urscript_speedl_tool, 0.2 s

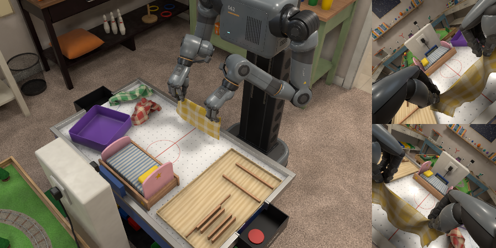R -55 911 1117, 4 100 -4, -62 0 -79, 0, tips 15 37 124, 24 50 125, 6 51 126, -13 47 121. L 69 912 1000, -4 100 3, 78 2 62, 0, tips 16 -39 124, 24 -52 125, 6 -52 125, -13 -48 121. Base. Camera 1070, -3 69 72, 100 4 0

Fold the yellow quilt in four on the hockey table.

speedl(in_tool([-0.001, 0.002, 0.004, 0.03, 0.02, 0.00]), a=5) # right
rq_move(255) # right
set_thumb([0.000, 0.000, 0.000]) # right
set_index([0.000, 0.000, 0.000]) # right
set_middle([0.000, 0.000, 0.000]) # right
set_ring([0.000, 0.000, 0.000]) # right
speedl(in_tool([-0.002, -0.005, 0.005, 0.00, 0.00, 0.00]), a=5) # left
rq_move(255) # left
set_thumb([0.000, 0.000, 0.000]) # left
set_index([0.000, 0.000, 0.000]) # left
set_middle([0.000, 0.000, 0.000]) # left
set_ring([0.000, 0.000, 0.000]) # left
set_base([0.000, 0.000, 0.00])
